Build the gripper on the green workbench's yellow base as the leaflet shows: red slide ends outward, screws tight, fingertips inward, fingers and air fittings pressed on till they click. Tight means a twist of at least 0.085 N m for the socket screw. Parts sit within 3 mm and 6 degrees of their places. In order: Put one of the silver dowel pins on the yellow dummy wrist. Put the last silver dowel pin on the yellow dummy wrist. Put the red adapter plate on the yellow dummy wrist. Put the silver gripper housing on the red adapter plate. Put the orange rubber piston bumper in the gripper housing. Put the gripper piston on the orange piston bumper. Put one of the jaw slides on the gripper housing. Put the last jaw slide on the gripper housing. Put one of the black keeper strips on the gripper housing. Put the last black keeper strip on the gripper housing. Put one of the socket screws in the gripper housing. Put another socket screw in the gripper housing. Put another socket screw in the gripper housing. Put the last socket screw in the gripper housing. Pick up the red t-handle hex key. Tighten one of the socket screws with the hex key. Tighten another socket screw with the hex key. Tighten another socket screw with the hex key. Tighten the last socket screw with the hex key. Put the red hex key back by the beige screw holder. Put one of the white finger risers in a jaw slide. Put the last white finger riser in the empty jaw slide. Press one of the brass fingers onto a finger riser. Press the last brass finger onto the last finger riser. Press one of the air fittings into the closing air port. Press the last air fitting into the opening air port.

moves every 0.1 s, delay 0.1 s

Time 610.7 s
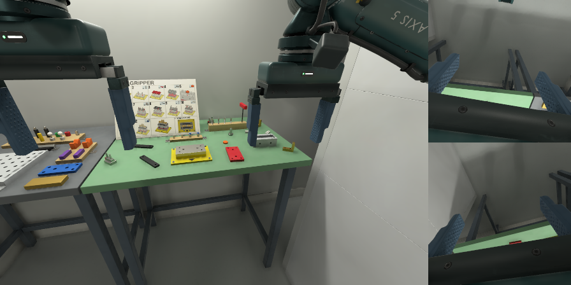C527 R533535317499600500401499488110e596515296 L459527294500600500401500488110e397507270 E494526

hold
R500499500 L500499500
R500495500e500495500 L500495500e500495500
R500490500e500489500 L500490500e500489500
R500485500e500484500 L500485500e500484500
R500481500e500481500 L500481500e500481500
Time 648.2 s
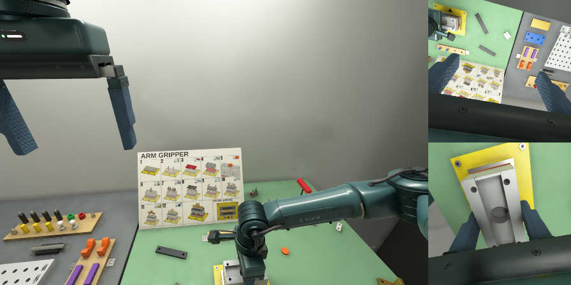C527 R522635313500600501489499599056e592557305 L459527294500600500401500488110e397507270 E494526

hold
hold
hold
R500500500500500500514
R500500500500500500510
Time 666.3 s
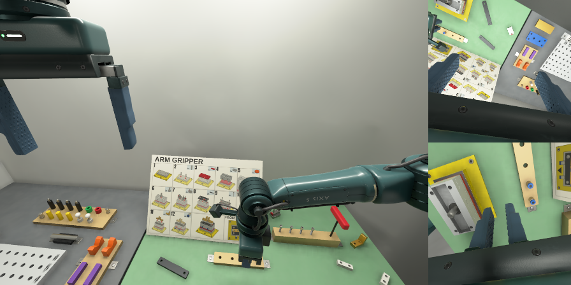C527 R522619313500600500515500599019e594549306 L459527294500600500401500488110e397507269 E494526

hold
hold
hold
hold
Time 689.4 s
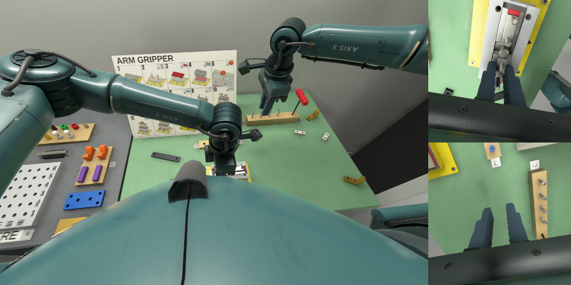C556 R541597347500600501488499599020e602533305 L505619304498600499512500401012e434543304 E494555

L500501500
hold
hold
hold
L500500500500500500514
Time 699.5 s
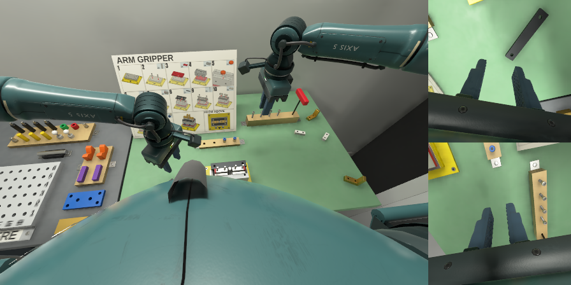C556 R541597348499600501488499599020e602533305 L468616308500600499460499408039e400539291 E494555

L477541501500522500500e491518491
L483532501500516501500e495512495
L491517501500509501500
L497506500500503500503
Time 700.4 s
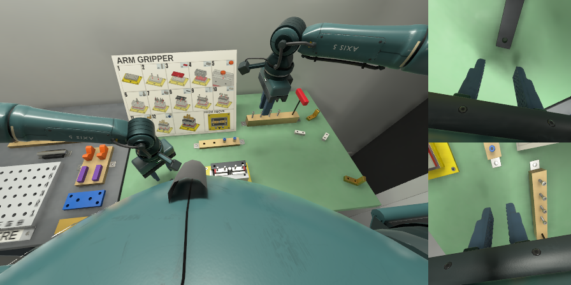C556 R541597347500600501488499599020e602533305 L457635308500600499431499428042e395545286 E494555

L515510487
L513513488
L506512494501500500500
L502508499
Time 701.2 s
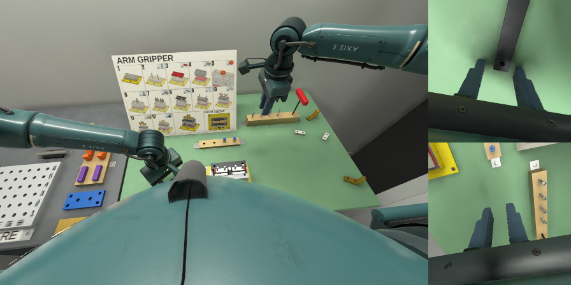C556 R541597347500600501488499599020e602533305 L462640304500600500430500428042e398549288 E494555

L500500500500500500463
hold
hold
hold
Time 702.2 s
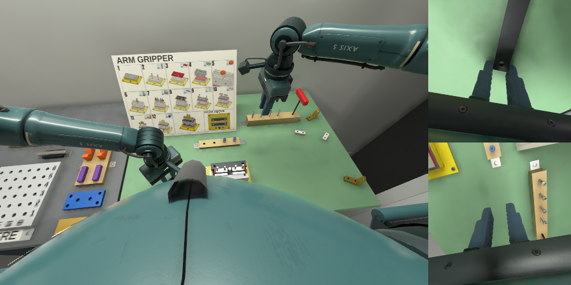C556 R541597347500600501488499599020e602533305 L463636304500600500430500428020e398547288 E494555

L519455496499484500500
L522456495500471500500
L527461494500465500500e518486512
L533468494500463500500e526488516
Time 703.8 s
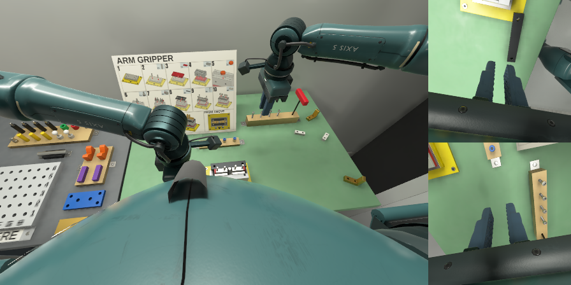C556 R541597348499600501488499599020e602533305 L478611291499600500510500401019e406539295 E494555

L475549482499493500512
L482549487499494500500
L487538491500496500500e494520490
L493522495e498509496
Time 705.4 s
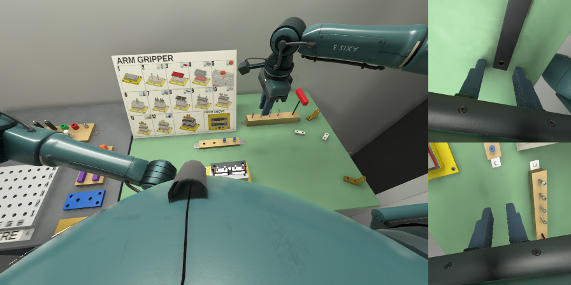C556 R541597347500600501488499599020e602533305 L471639283499600499524500403040e402558289 E494555

L500500500
L500500500500500500460
hold
hold
hold
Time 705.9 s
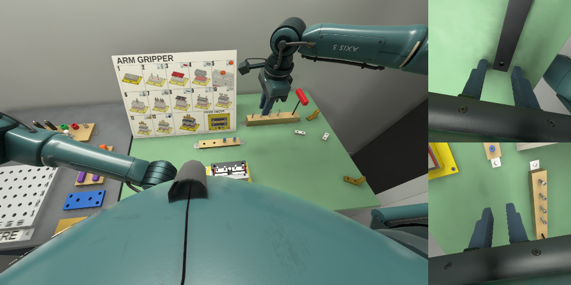C556 R541597347500600501488499599020e602533305 L471640283499600500524500403036e402558289 E494555

hold
hold
hold
hold
L500490500
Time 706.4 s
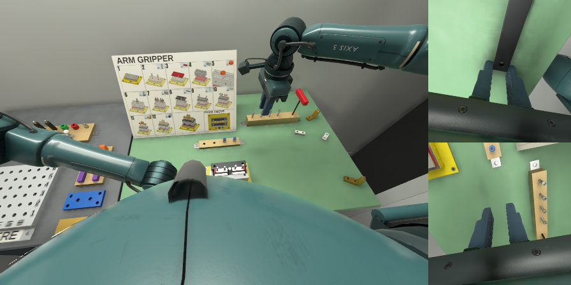C556 R541597347500600501488499599020e602533305 L471640283499600500524500403020e402558289 E494555

L501479500
L501466501500502500500
L502457501500503500500
L504452502500503500500e499470506
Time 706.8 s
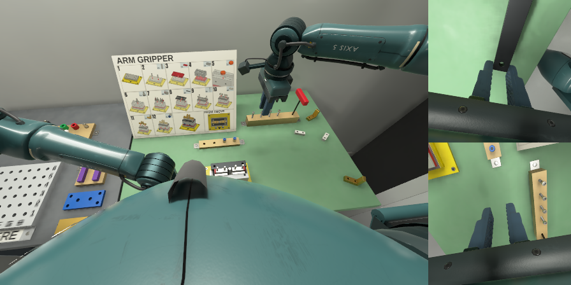C556 R541597347500600501488499599020e602533305 L472632283499600500523500403020e401554290 E494555

L508453504500503500500e503469508
L519461510500503500500
L529472515500503500500
L538485520500503500500
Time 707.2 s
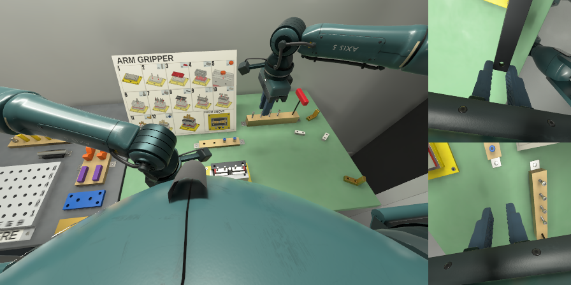C556 R541597348500600501488499599020e602533305 L475613285499600500519500402020e403542293 E494555

L541495522500503499500
L540499521500503499500
L536501519
L525507513500502500500
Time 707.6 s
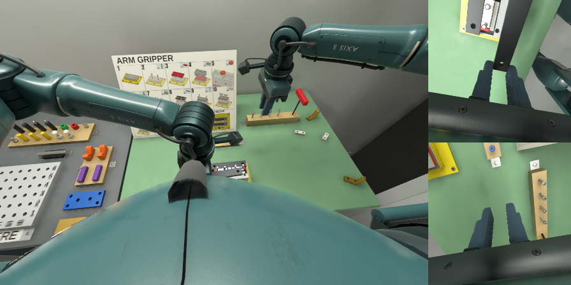C556 R541597347500600501488499599020e602533305 L493610295499600499514500401020e419541300 E494555

L513512507
L504509503
hold
hold
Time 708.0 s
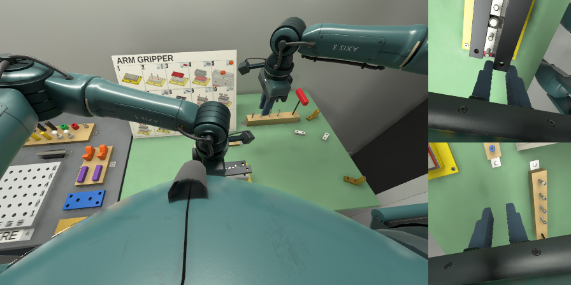C556 R541597347500600501488499599020e602533305 L499613298499600499512499401020e426544302 E494555

hold
L499507500
L498514501
L499515501
L500511501
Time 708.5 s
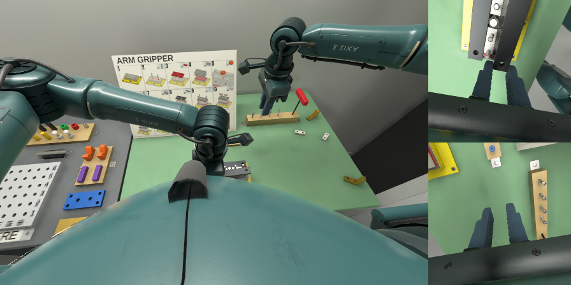C556 R541597347499600501488499599020e602533305 L498616298499600499513499401020e426545302 E494555

L500508500
L500505500
hold
L500501501
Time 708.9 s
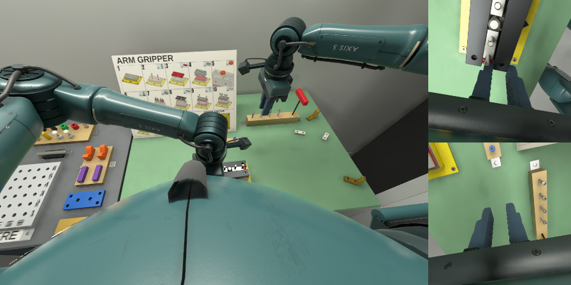C556 R541597347500600501488499599020e602533305 L498620298499600499513500401020e426547302 E494555

L500501501500500499500
hold
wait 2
L500500501500499500500
hold
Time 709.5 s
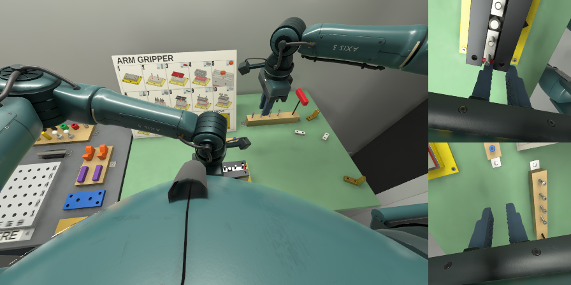C556 R541597348500600501488499599020e602533305 L498620298499600499512499401020e426548302 E494555

hold
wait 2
L500500500500500500514
L500500500500500500504
hold
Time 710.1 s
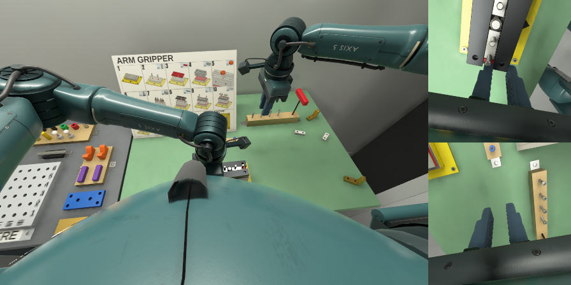C556 R541597347500600501488499599020e602533305 L498620299499600499513499401023e426548302 E494555

hold
hold
hold
hold
R504500517 L500491500
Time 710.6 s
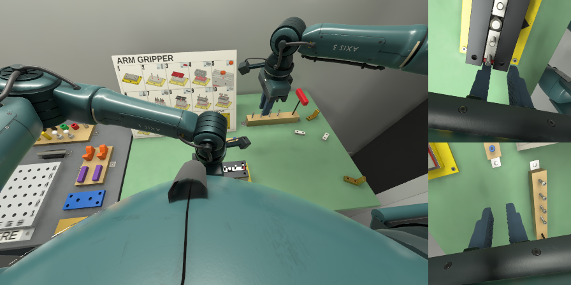C556 R541597347499600501488499599020e602533305 L498620299499600499513499401024e426548302 E494555

R508502534500500500505 L498481500
R510510543 L488470504
R510520543500500500503 L476464507
R509533536 L463465510e463472489
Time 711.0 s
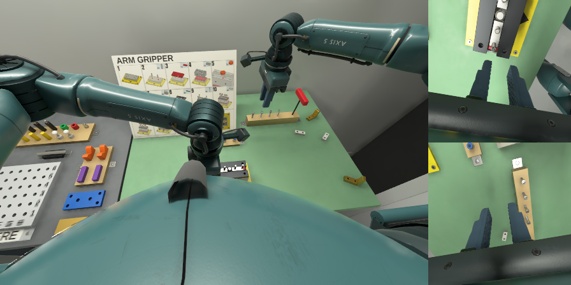C556 R544600361499600500489500599028e597534308 L495610299499600500513500401024e423543302 E494555

R507543527 L454470512e453477482
R505542518 L449478514500500500500e451485476
R503534513 L446486515e450491471
R501519507 L445493516e453495468
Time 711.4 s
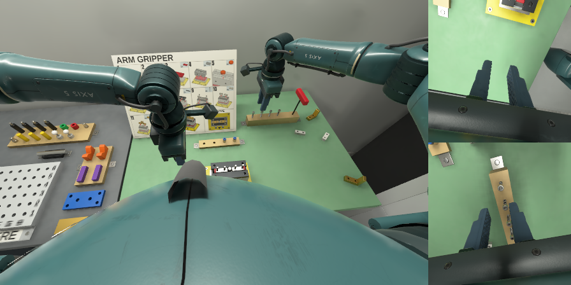C556 R546615372499600500489500599028e589542312 L475599304500600500513500401024e405534294 E494555

L444498516e457498466
L443500516
L444501515
L450501513
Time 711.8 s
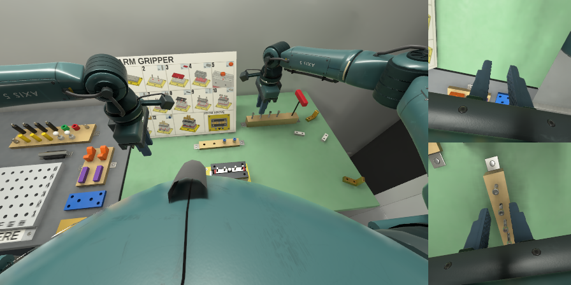C556 R547620373500600501489499599028e587545313 L452599311500600500513500401024e387534280 E494555

L459500512
L476500507
hold
hold
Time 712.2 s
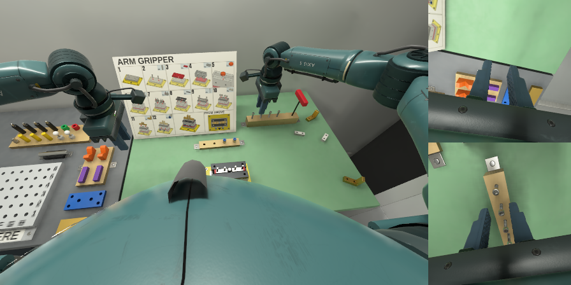C556 R547620373500600501489499599028e587545313 L438599314500600499513499401024e379535269 E494555

hold
hold
hold
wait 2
R489505498
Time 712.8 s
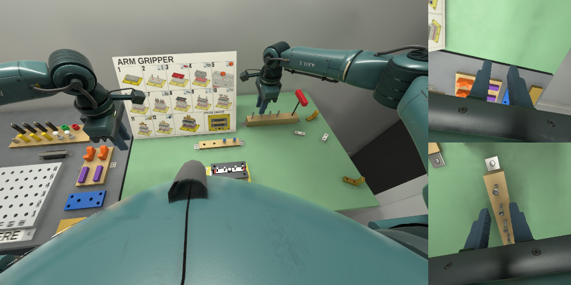C556 R546620373500600501489499599028e587545313 L438599314499600500513500401024e379535269 E494555

R481511497
R483514498
R492512499500500499500
R498508499
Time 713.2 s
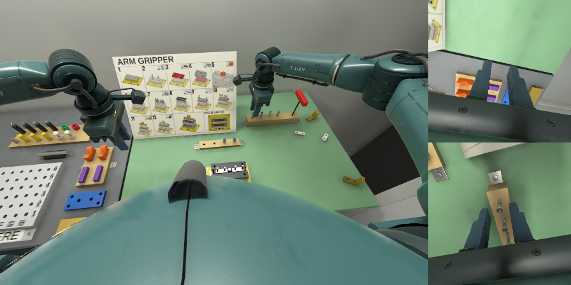C556 R541624372500600501488499599028e583547314 L438599314500600500513500401024e379535269 E494555

hold
hold
R500500500500500500472
hold
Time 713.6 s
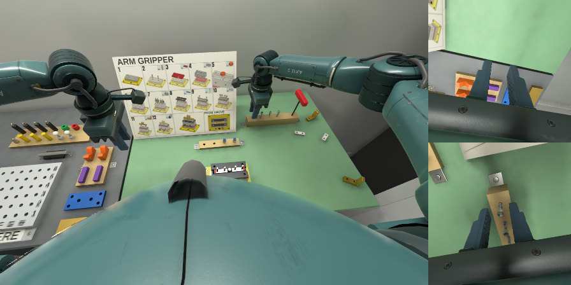C556 R541625372500600501489499599027e582548314 L438599314499600500513500401024e379535270 E494555

hold
hold
hold
hold
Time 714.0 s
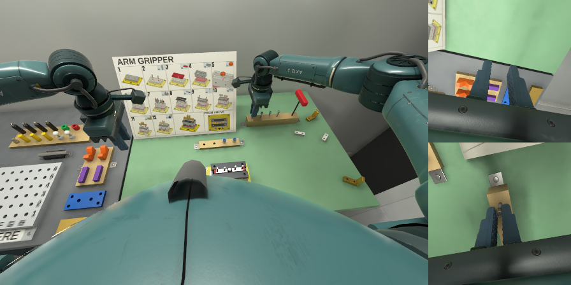C556 R541625372500600501489500599009e582548314 L438599314499600500513500401024e379535270 E494555

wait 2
R500490500
R500479500
R500464500
R500454499
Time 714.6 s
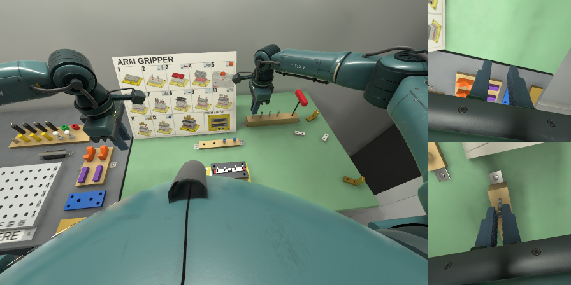C556 R540620372500600501488499599009e583546314 L438599314499600500513500401024e379535269 E494555

R500451500
R500458500
R500475500
hold
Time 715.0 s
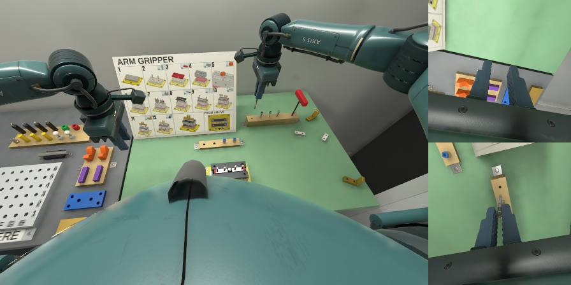C556 R540601372500600501489499599009e586538313 L438599314500600500513500401024e379535270 E494555

hold
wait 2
B500500501
B496499508
B490498523
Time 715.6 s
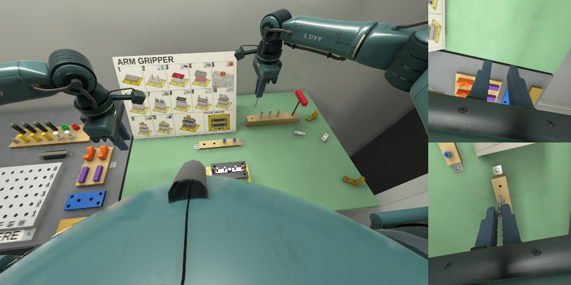C556 R540600372500600501489500599009e586537313 L438599314499600500513500401024e379535270 E494555

B482497539
R499498498 B476496553
B472495564
B469494571
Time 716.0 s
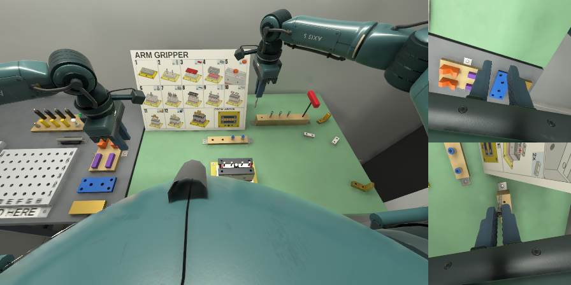C556 R540601371500600500489500599009e586537313 L438599314499600499513499401024e379535269 E494555

B468493572
B469493569
B473494562
B477495553
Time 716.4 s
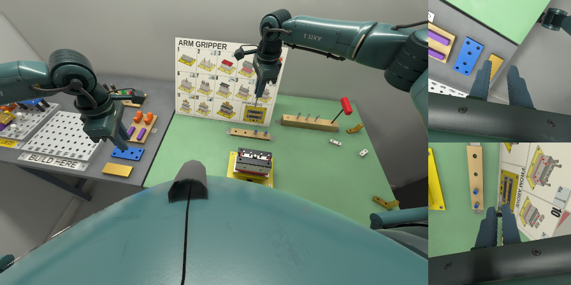C556 R540600372500600500489500599009e586537314 L438599314500600500513500401024e379535270 E494555

B483497540
L500500501500500500500 B490498523
R500501501500500501500
hold
